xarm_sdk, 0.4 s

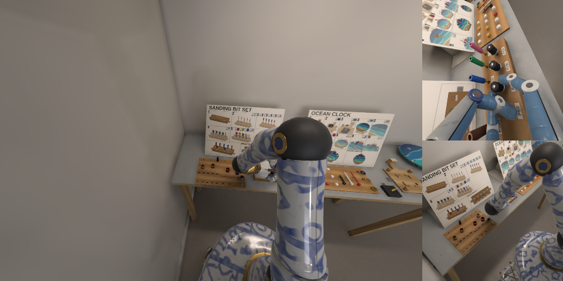R 493 21 909, 50 -65 -57, -53 29 -80, 31, tips 0 29 102, 18 10 146, -18 11 147. Base. Camera 15 180 1541, 64 25 -72, 36 -93 0
arm.set_servo_cartesian([492.8, 21.3, 909.3, -125.8, -11.2, -134.0])
arm.set_gripper_position(188)
arm.move_thumb(0.0, 28.7, 102.5)
arm.move_index(18.4, 9.9, 146.3)
arm.move_middle(-18.5, 11.0, 146.6)
base.move(0.0, 0.0, 0.0)

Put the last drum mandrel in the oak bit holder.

arm.set_servo_cartesian([485.6, 30.0, 920.0, -126.5, -11.5, -133.7])
arm.set_gripper_position(185)
arm.move_thumb(0.0, 28.5, 101.9)
arm.move_index(18.1, 9.7, 146.4)
arm.move_middle(-18.8, 11.0, 146.6)
base.move(0.1, 0.0, 0.0)
